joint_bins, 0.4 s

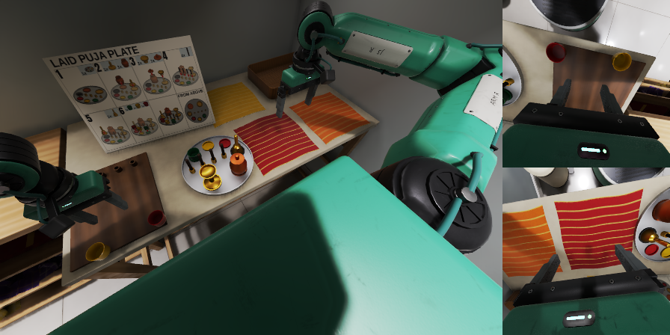R joints 103 81 -90 125 -81 98 -135, 430 -399 907, 0 0 -100, 0 100 0, 110. L joints 92 53 -87 134 -87 92 -99, 407 190 857, 1 -1 -100, 0 100 -1, 58. Torso joints 480. Base. Head -32 57. Camera 113 -38 1258, 46 -29 -84, -53 -85 0

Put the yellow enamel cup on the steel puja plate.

128 128 128 128 128 128 128 255 121 171 129 154 122 126 111 135 128 128 128 128 128 128
